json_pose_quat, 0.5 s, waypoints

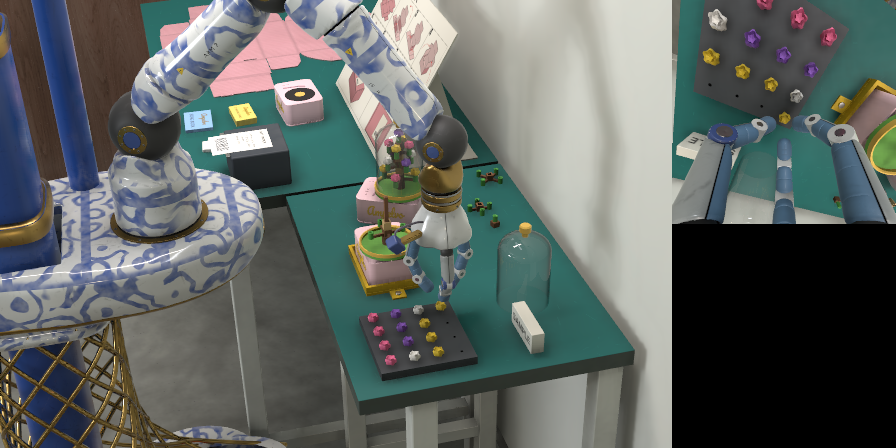R 469 -236 60, 0 1 -100, 7 100 1, 23, tips 0 -19 146, 17 10 147, -17 10 146. Base. Camera 89 -1597 1053, 14 84 -53, 98 -19 -5
{"arm": {"position": [0.469, -0.236, 0.060], "rotation": [0.002, -0.033, -0.999, -0.007], "gripper": 0.023, "thumb": [0.000, -0.019, 0.146], "index": [0.017, 0.010, 0.147], "middle": [-0.017, 0.010, 0.146]}, "base": [0.000, 0.000, 0.000]}

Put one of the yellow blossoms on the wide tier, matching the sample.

{"arm": {"position": [0.468, -0.234, 0.031], "rotation": [0.002, -0.032, -0.999, -0.006], "index": [0.016, 0.010, 0.147]}}
